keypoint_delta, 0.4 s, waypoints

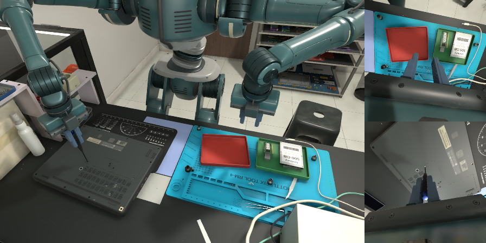R -333 494 473, 1 100 1, 64 -2 77, 10. L 181 447 493, 10 96 25, 93 0 -36, 31. Base. Camera 625, -2 67 74, 100 3 0

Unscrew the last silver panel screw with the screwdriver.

R500508499516500504483501498 L500500500 B499500500
